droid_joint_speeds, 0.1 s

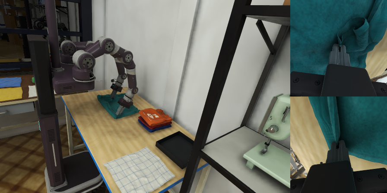R joints -4 57 48 63 4 44 -89, 317 -160 26, -52 0 -85, 85 0 -52, 4. L joints -8 87 -13 88 5 43 -85, 395 129 29, -44 0 -90, -90 -3 44, 2. Torso joints 838. Base. Camera -218 -1180 711, 55 73 -41, 82 -56 11

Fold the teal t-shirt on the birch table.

[-0.02, 0.12, -0.09, -0.11, -0.03, 0.12, 0.06, 0.93, 0.01, 0.11, -0.04, -0.21, -0.02, 0.19, 0.02, 1.00, 0.000, 0.000, 0.000, 0.00]
